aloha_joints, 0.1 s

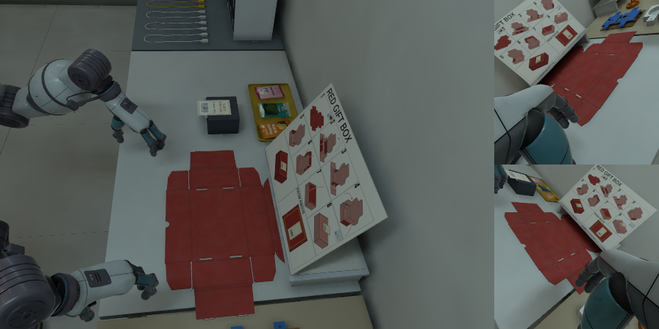R joints 47 62 -24 117 61 -71 11, 643 -347 176, -3 -4 -100, 91 41 -5, 91, tips 22 2 153, 30 114 155, 6 114 154. L joints 40 18 -15 119 25 -96 2, 648 143 114, -4 5 -100, -91 41 6, 91, tips 22 -2 153, 30 -114 155, 6 -114 154. Torso joints 491. Base. Camera 816 -627 953, 14 62 -77, 99 -13 8
[0.700, 0.320, -0.259, 2.075, 0.434, -1.674, 0.033, 0.77, 0.022, -0.002, 0.153, 0.030, -0.114, 0.155, 0.006, -0.114, 0.154, 0.812, 1.091, -0.418, 2.038, 1.067, -1.233, 0.194, 0.77, 0.022, 0.002, 0.153, 0.030, 0.114, 0.155, 0.006, 0.114, 0.154, 0.491, 0.000, 0.000, 0.000]

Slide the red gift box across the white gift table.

[0.785, 0.332, -0.291, 1.950, 0.570, -1.628, -0.136, 0.61, 0.022, -0.013, 0.153, 0.030, -0.104, 0.155, 0.006, -0.103, 0.154, 0.918, 0.988, -0.501, 1.908, 1.136, -1.251, -0.054, 0.61, 0.022, 0.013, 0.153, 0.030, 0.103, 0.155, 0.006, 0.103, 0.154, 0.491, 0.000, 0.000, 0.000]
